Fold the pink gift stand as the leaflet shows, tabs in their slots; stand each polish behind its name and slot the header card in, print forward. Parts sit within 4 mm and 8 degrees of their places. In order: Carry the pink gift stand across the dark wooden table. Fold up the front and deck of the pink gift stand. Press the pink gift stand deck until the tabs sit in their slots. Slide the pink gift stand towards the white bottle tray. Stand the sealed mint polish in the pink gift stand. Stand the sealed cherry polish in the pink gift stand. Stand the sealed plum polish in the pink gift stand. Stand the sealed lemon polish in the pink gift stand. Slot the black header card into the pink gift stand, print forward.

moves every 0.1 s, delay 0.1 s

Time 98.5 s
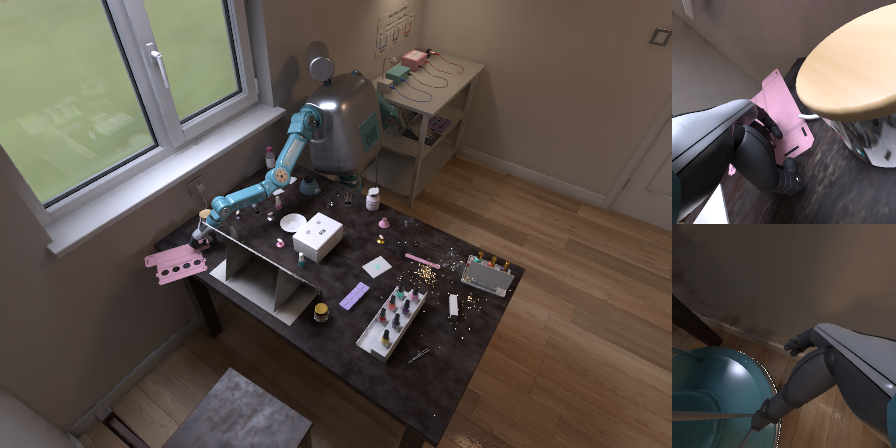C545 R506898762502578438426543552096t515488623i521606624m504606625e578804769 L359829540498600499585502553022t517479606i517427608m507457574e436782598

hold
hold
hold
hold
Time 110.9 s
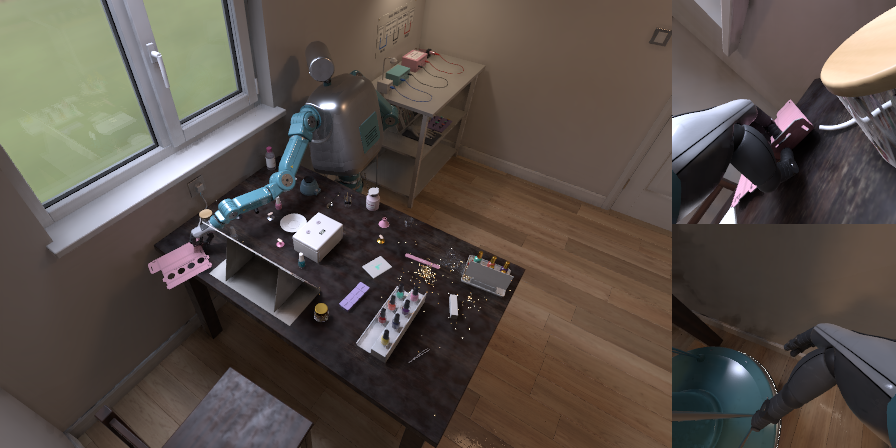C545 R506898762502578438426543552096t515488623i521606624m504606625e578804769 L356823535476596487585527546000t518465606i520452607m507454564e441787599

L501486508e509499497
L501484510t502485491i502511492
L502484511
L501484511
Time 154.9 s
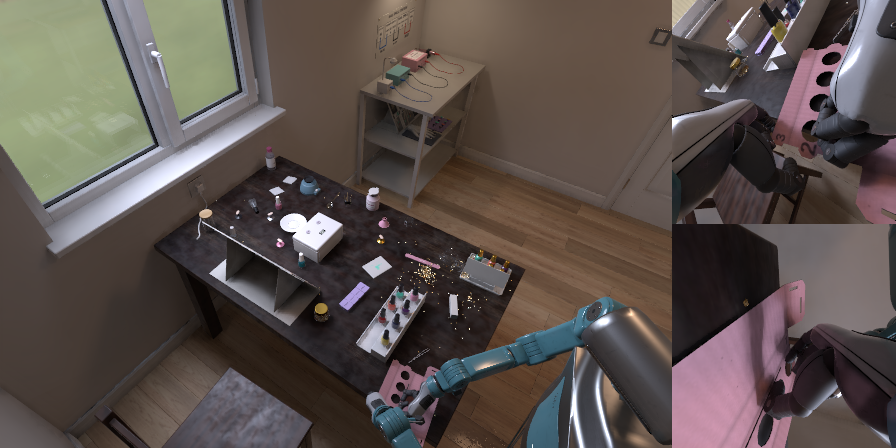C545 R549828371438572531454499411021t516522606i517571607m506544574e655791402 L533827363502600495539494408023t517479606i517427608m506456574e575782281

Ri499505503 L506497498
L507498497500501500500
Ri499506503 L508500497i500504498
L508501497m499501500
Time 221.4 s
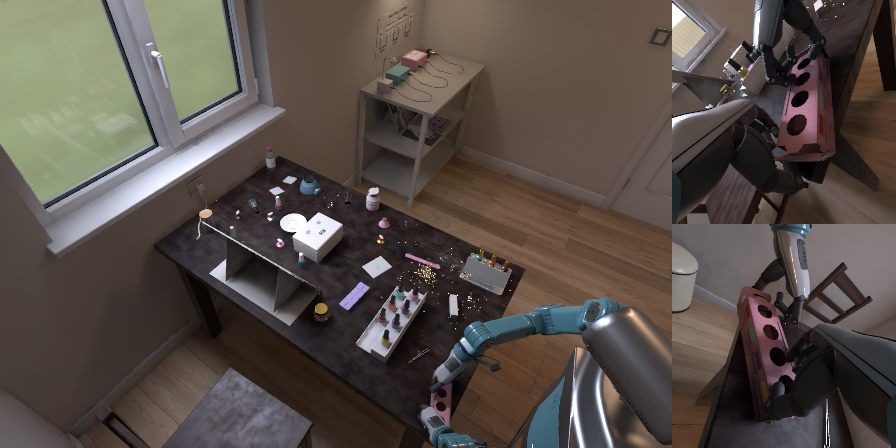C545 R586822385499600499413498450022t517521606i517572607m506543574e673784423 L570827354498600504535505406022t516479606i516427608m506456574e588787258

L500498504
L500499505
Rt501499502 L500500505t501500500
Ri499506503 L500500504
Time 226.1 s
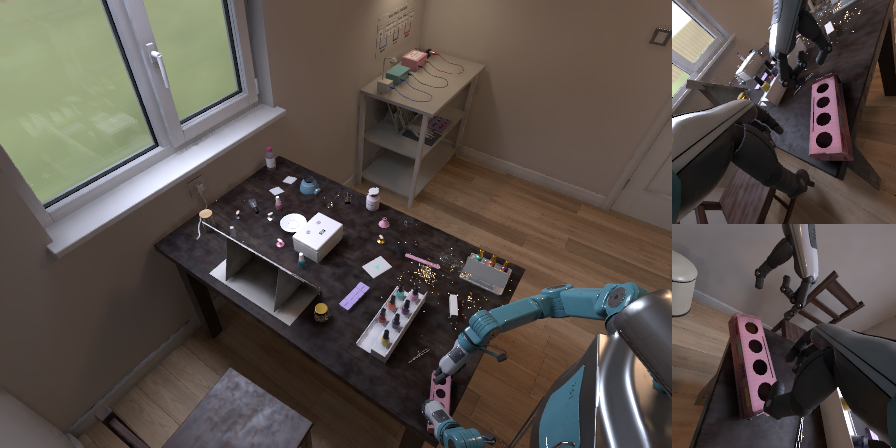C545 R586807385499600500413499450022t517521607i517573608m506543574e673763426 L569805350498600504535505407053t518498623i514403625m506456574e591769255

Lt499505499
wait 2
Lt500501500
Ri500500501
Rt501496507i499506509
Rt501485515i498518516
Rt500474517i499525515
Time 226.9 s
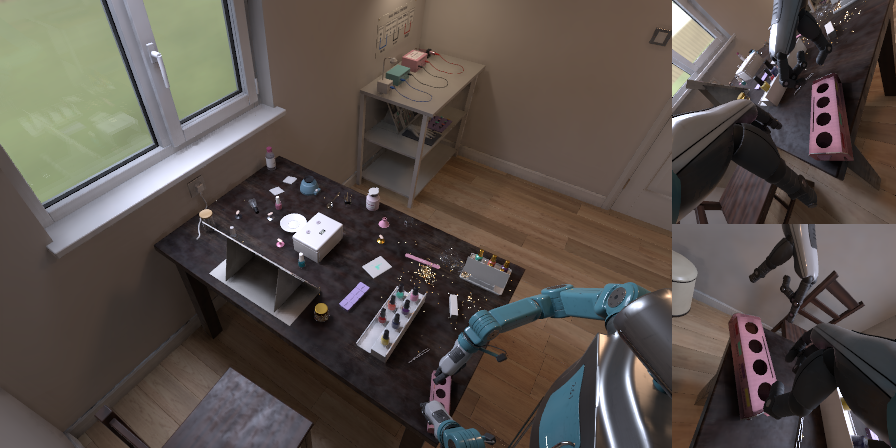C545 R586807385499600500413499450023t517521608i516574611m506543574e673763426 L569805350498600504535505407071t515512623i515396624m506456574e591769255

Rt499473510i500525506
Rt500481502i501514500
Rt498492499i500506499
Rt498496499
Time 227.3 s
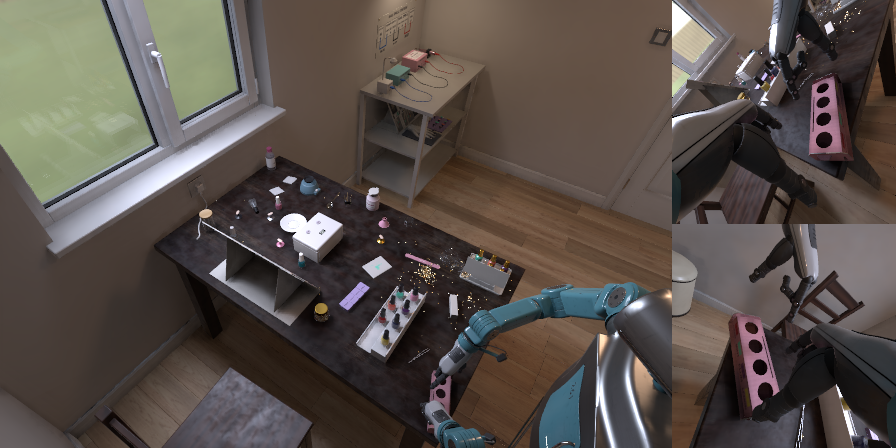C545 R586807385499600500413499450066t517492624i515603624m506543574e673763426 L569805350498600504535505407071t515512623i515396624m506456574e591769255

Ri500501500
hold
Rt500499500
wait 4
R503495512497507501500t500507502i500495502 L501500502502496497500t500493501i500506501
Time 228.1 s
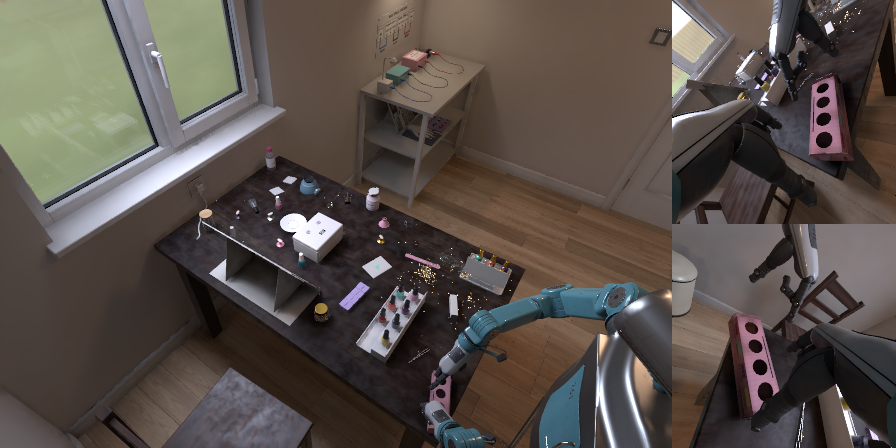C545 R586807385499600500413499450072t515488623i515606624m506543574e673763426 L569805350498600504535505407071t515512623i515396624m506456574e591769255

R506490524494514502500t500512502i500490502 L503501504505492495500t500488501i500506501
R509488530493517503500t500513501i500489501 L505501506506490495500i500505500
R509488529493517503500t500511500i500488500 L504500506506489495500t500496501i500500499
R509489529493517503500i500489500 L504501505506489494500
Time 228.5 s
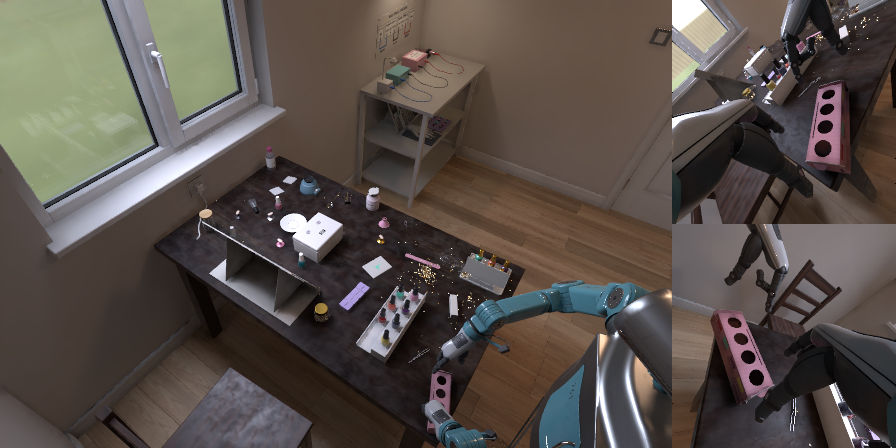C545 R589802394495600492405493468056t515498625i515595626m506543574e681760428 L571805352504599511546508412055t515501626i515406627m506456574e595771255

R509489529493517503500i500488500 L504501505506490494500t500502498
R511490529493517503500t500501498i500488500 L504501505506490494500t500498499i500496498
R513491528493517503500t500507499i500489500 L504501505506489494500i500496498
R514492527493517503500t500511500i500494500 L504501505505489495500t500496501
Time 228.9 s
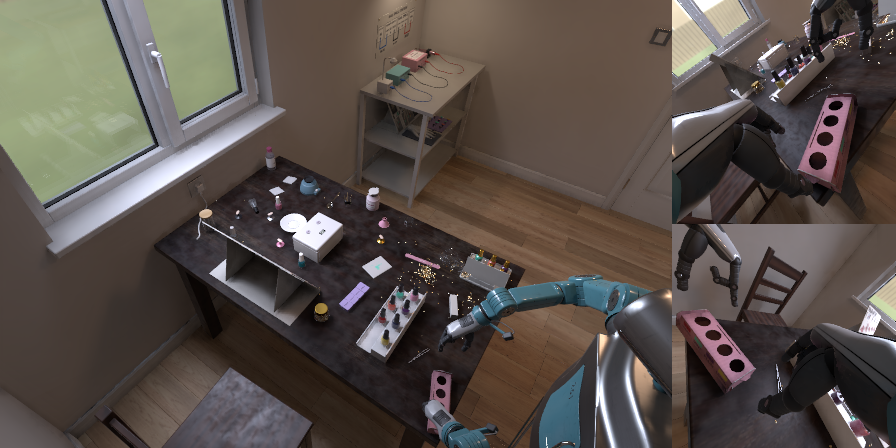C545 R593798406487598483401486494042t515505625i515580625m506543574e692756431 L573806355511597521560510421055t515501624i515407627m506456574e602773256

R515493527493516503500t500511500i500495500 L504501505505490495500t500485501i500508501m500500498
R515493528493516503500t500511500i500496500 L504501505506490494500t499500500i500496498m500500499
R515493528493517503500t500502500i500495500 L504501505506490494500m500500501
R516493527493517503500t501512498i502483497m500500498 L504501505506490495500t500508499i500489497m500500501
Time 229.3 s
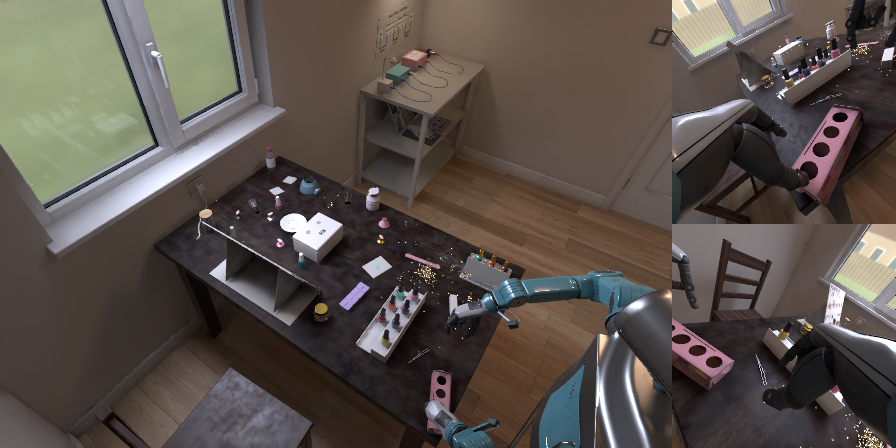C545 R599794418478595477404483520026t515518624i515574625m506543574e704751431 L574806357515594531573511432045t515494625i515412628m506456573e609776258

R516493527493517502500t500502500i500499500m500500501 L505501505506489495500i500493498
R515493527494517502500t500506499i500496499m500501500 L505502505506489494500t500501500i500495498
R515493527494517503500t499498501i498508501m500500501 L505502505506490494500i500495498e514501503
R516493527493517503500 L505503505506490495500t500489501i500501500m500500499e508500500
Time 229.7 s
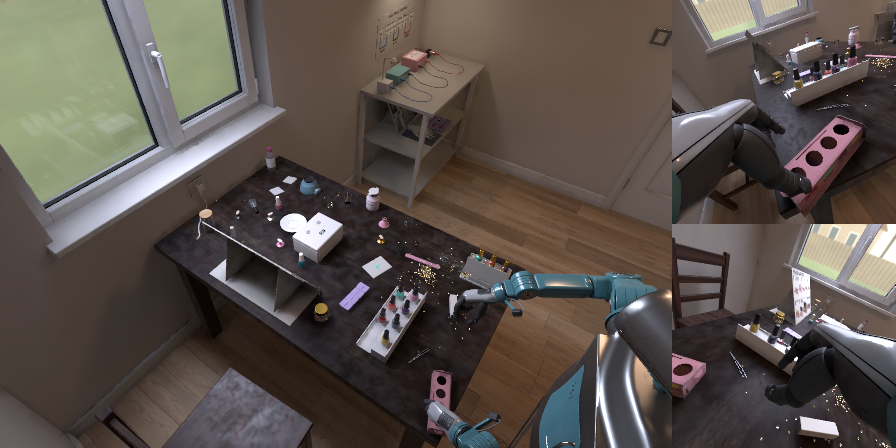C545 R606791430468591474413482545018t515523624i516567625m506544574e714748427 L577806360518589542583509445053t515500624i515408627m506456574e618777260

R516493527493517503500 L505504505505490495500t501477500i500514502m500500497e506500500
R515493527493517502500i500502500 L505504507505490494500t502466497i501527500e507501502
R515494527493517502500 L505506507506490494500t500509499i500487497m500500501e508501503
R515494526493517503500 L505509508506490495500i499481497e508501504
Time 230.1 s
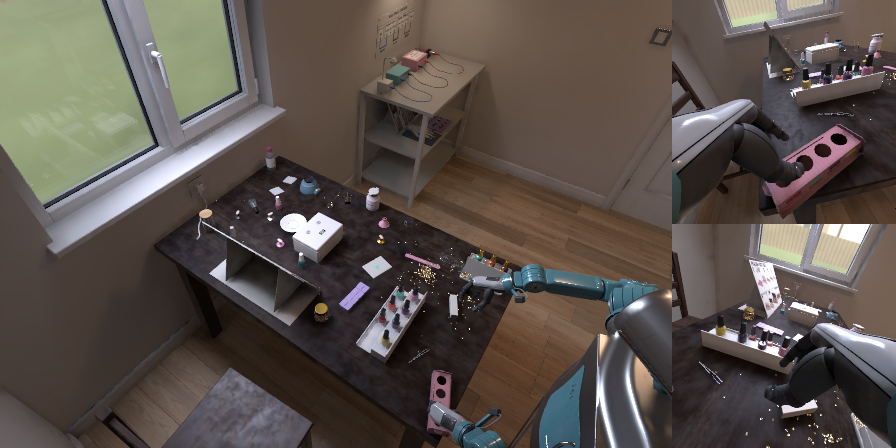C545 R612787441458587474428485568022t515521625i515572625m506544574e720748420 L579808363518584551591506459018t516475624i516428629m506456572e621777261

R516493526494517503500 L505512509505491495500t499503501i499495497e507501505
R516492526494517503500 L504514510504493496500t499487499i499514498e502500506
R515493526493517502500 L504516510503495497500t500489499i500510498e498500505
R515493526493516502500 L503517509502496498500t500504499i500497498e497501506
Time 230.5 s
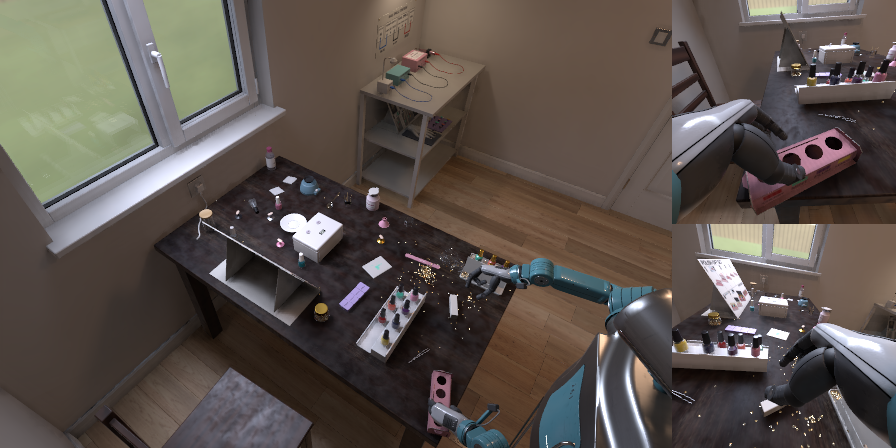C545 R618784453447582477448490585022t515521625i515572625m506544574e723751413 L581813367517579559595502470026t515481625i515424627m506456574e624778263

R515493527493516503500 L502518509502497499500t500514500i500488499e501501508
R515493527493517503500 L502518509501497499500t500517500i500485499e505501511
R514493524494516503500 L502516508501498499500t500513500i500488500
R508496515497510501500 L502510505501499499500
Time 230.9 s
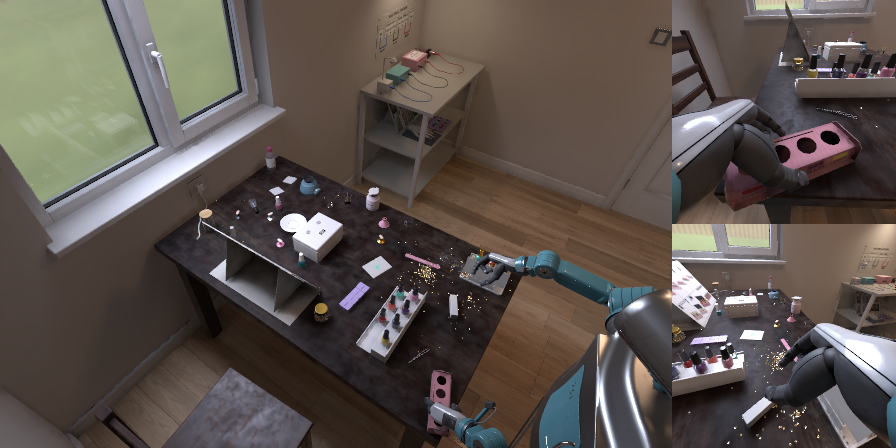C545 R625781464439577482470498595022t515521625i515572625m506544574e723753410 L582820371516577562597500475046t515495625i515411625m506456574e624778266

R503499505499504500500
hold
L500500500
hold
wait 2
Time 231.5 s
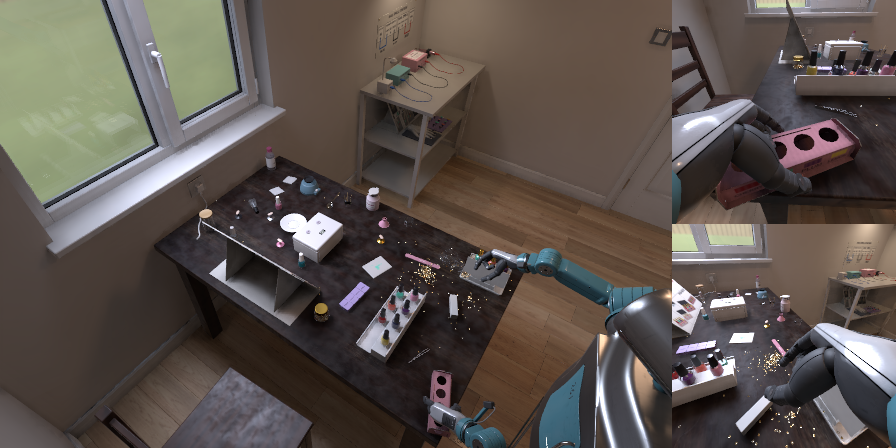C545 R626780467437577485476500597022t515521625i515572625m506544574e722755409 L582822372516577562597500475054t515500624i515407626m506456574e625778268

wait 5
Lt500499500i500499500
Lt500495500i500504500
hold
Lt500495500
Lt500495500i500504500
Lt500495500i500504500
Lt500495500
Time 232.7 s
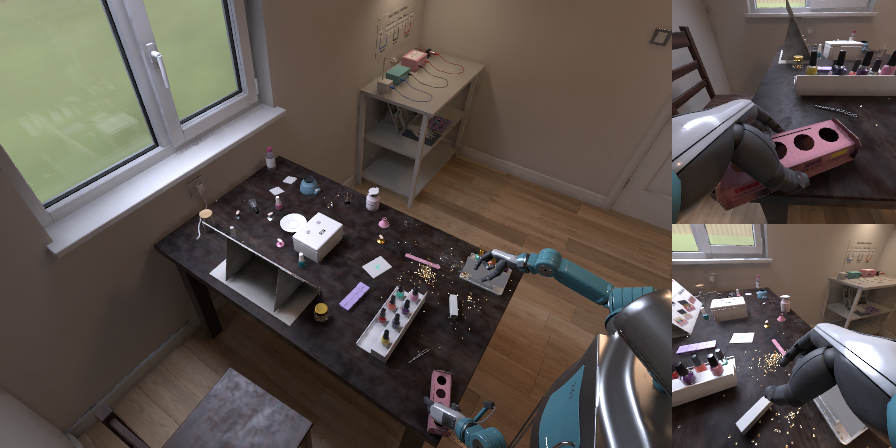C545 R626780467438577485476500597022t515521625i515572625m506544574e722755409 L582822372516577562597500475044t515493624i515412626m506456574e625778268

Lt500496500i500504500
Lt500496500i500504500
Lt500496500i500504500
Li500504500
Lt500501500i501500500
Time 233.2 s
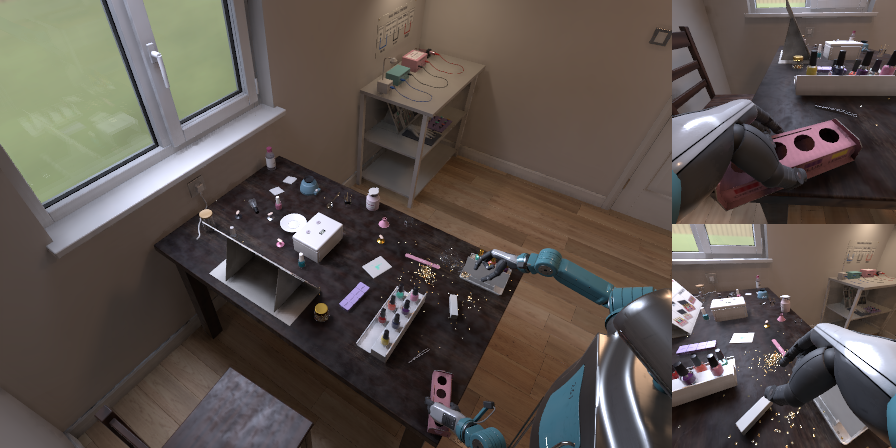C545 R626780467438577485476500597022t515521625i515572625m506544574e722755409 L582822372516577562597500475037t515488624i515417626m506456574e625778268

Lt501497500i501504500
Lt501492499i501508499m500500497
Lt501488499i501512499
L500493501m500500497
L501483503500502500500t500487499i500512499m500500497
L505482512500504500500m500500497
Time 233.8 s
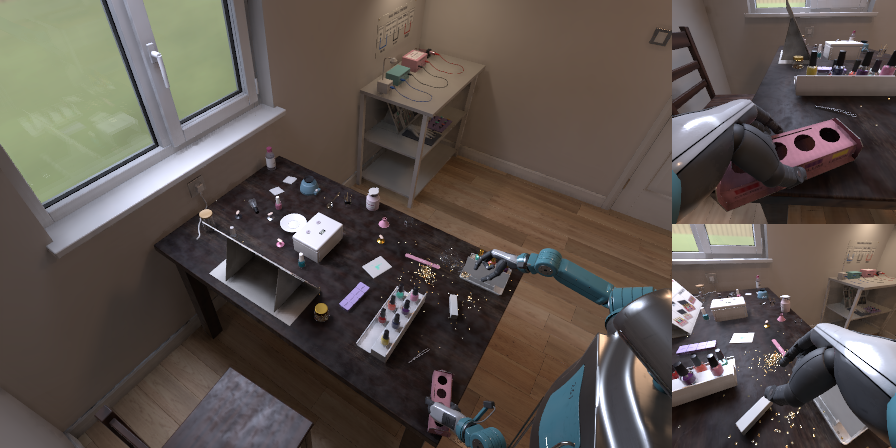C545 R626780467438577485476500597022t515521625i515572625m506544574e722755409 L582821372516577562597500475034t515487624i516419625m506456571e625778268

L509489525500506500500m500500497
L513496535500507500500m500500497
L514499537500507500500
L515500537500508500500m500500497e485497527
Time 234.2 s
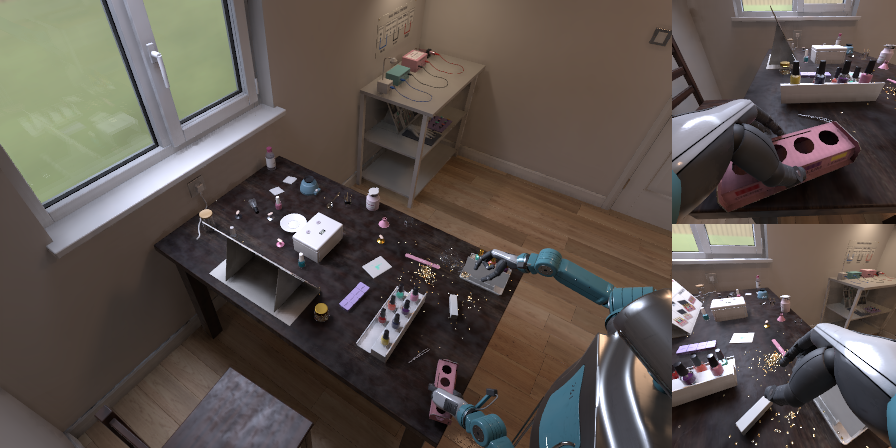C545 R626780467438577485476500597022t515521625i515572625m506544574e722755409 L586816381521577561595500468034t515486624i515419625m506456568e622778274

L515500536500508500500e475495525
L511505529500506500500m500500497e475494521
L508511520500504500500e481495516
L504514511e487496510
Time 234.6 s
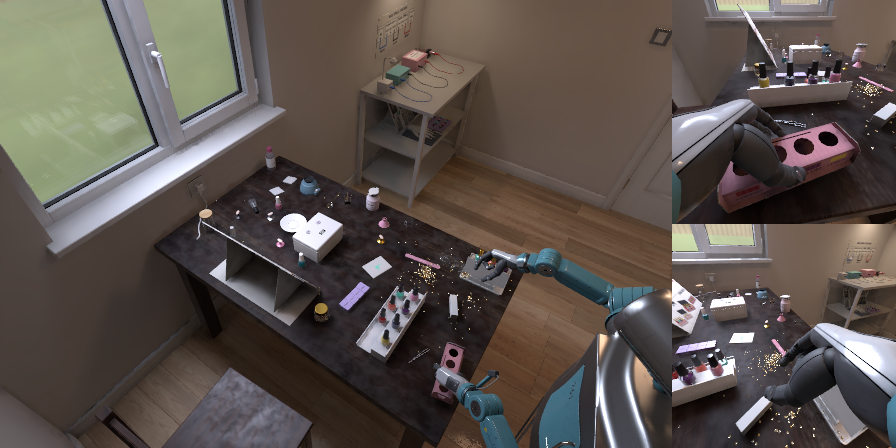C545 R626780467438577485476500597022t515521625i515572625m506544574e722755409 L592817396527577558591500458034t515486624i515419625m506456565e614776286

L501514504500501500500m500499499e492498505
L500509500e496499501
hold
L501507498
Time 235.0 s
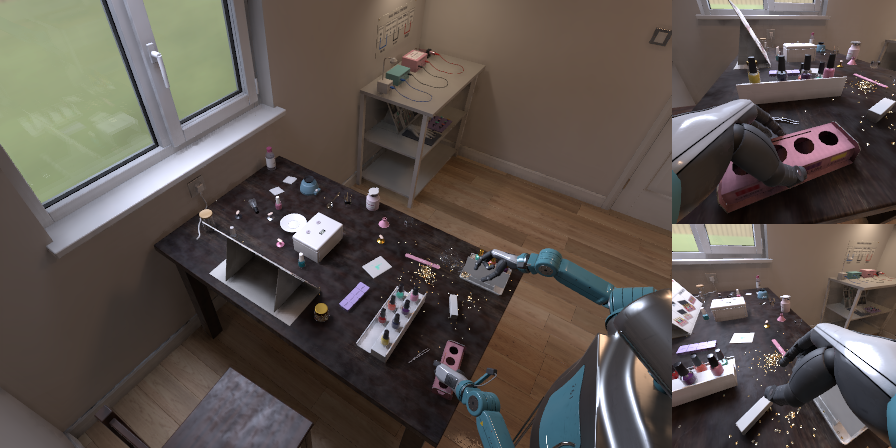C545 R626780467437577485476500597022t515521625i515572625m506544574e722755409 L593821399528576558590501456034t516486624i515419625m506455563e610775288

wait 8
Lt497488499i501513499
hold
hold
L500503498t498493499i500508499
L500500499t500499500i500501500e495499499
Lt500501500i500499500
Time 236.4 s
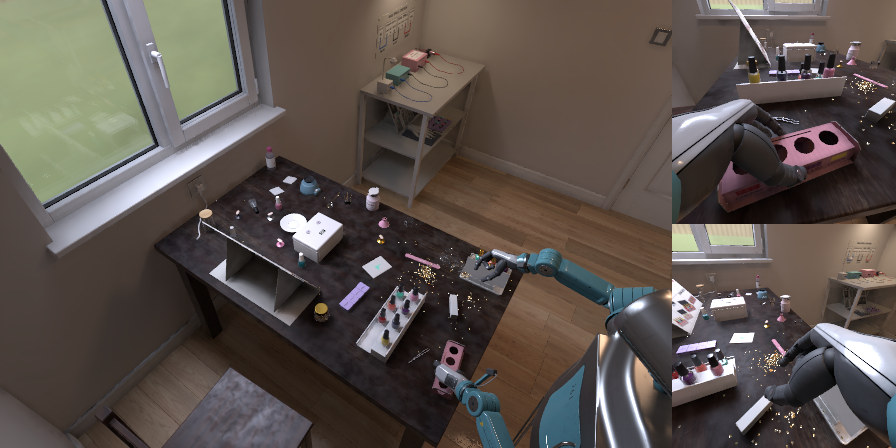C545 R626780467437577485476500597022t515521625i515572625m506544574e722755409 L593821399528576558590501456034t516486624i515419625m506455563e610775288

L500498498t500502500i500499500
L498485494t500502500i500498500e490500492
L495471489t500502500i500498500e485499486
L490465481500497500500t500507500i500493500m500501503e488500480
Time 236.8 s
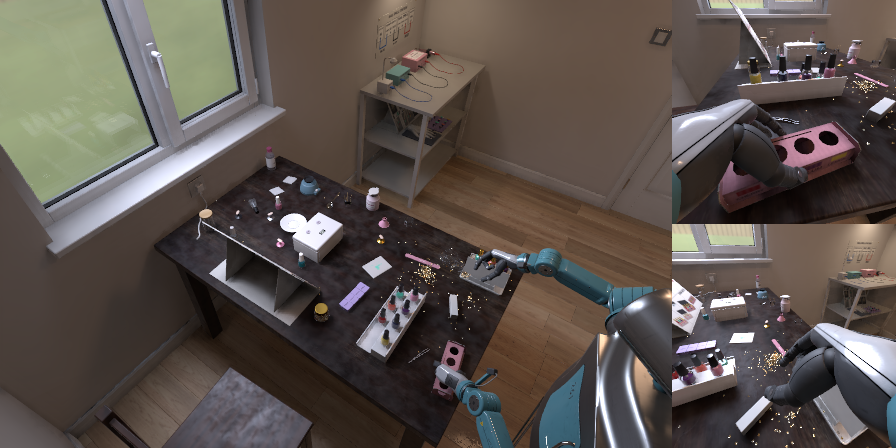C545 R626780467437577485476500597022t515521625i515572625m506544574e722755409 L593818398528577558590500456038t516489624i515417625m506455563e607775287

L486466473500494500500t499510500i500491500m500501507e494502475
R500500500 L483471465500491499500i500493500m500502508e499503471
L480475459500488499500m500501507e502503468
L478477457500487500500m500500505e506502468
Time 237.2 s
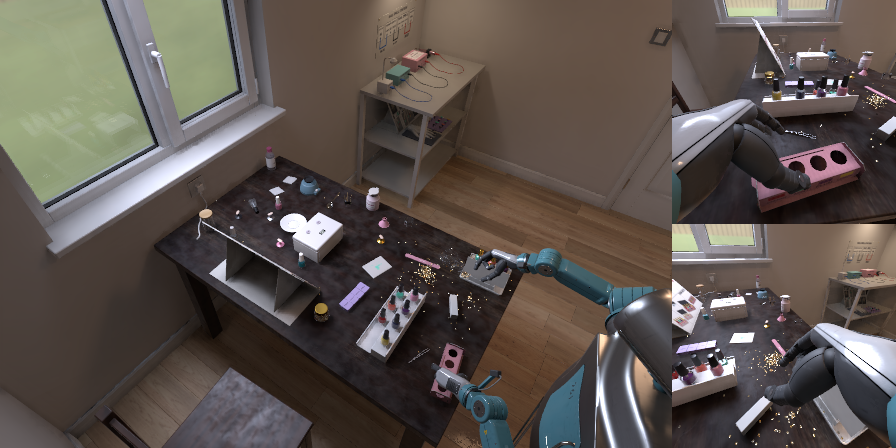C545 R626780467437577485476500597022t515521625i515572625m506544574e722755409 L587804387523577560593500464050t516497625i515408625m506457569e604776276

L477477456500487500500e511501471
L477477456500486500500e510500473
L479479459500487500500e506499476
L486487475500492501500e502499486
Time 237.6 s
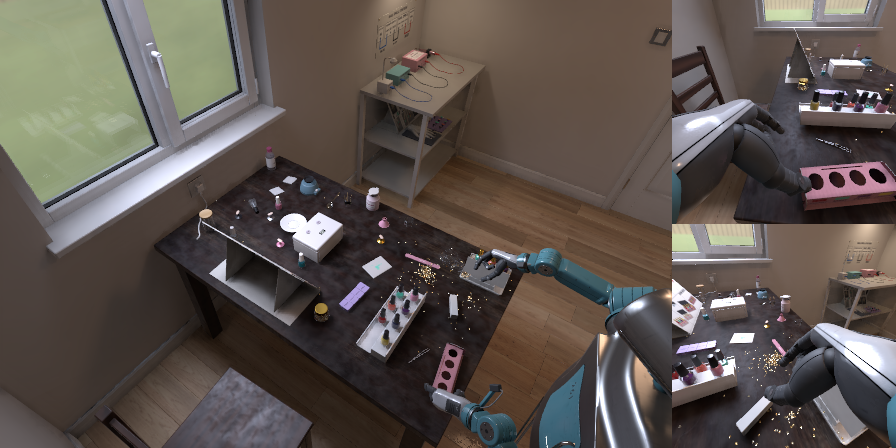C545 R626780467437576485476500597022t515521625i515572625m506544574e722755409 L577794369512576563598500482052t515499625i515408625m506457574e607776263

L495495491e501499496
L499500499
hold
hold
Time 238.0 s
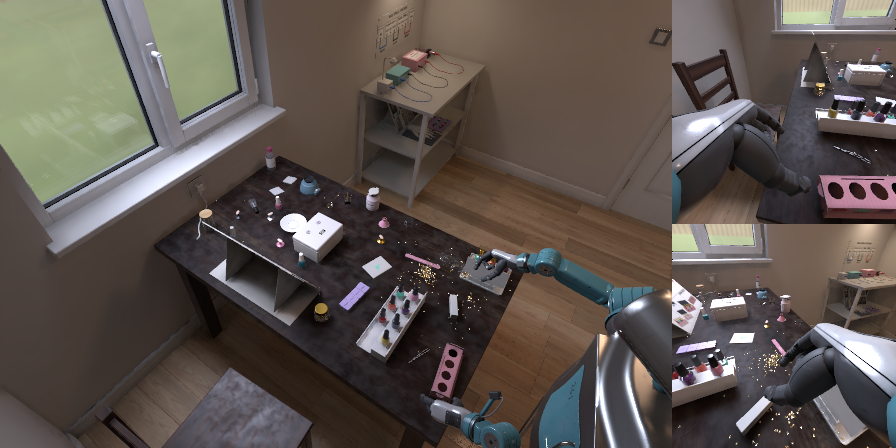C545 R626780467437577485476500597022t515521625i515572625m506544574e722755409 L573790362507576564599500489052t515499625i515408625m506457574e608776259

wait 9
B500499500
B498492500
B494481500
B491469500
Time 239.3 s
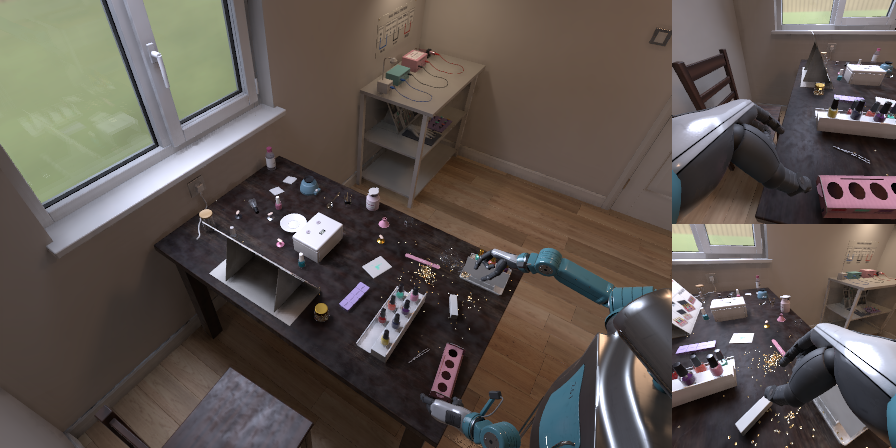C545 R626780467438577485476500597022t515521625i515572625m506544574e723755410 L574790363507576564599500489052t515499625i515408625m506457574e609776260

B488458499
B486450499
B484444500
B483441500
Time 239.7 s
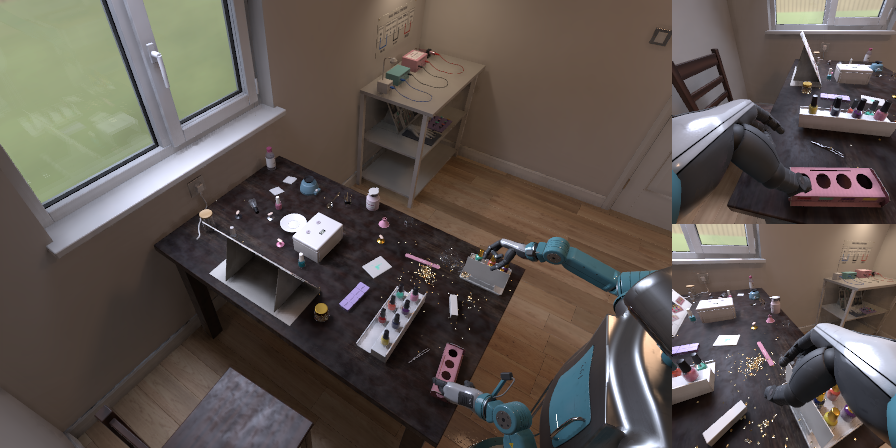C545 R639780481438577485476500597022t515521625i515572625m506544574e735755423 L586790377507576564599500489052t515499625i515408625m506457574e621776274

B483442500
B484445499
B486450499
B488457500
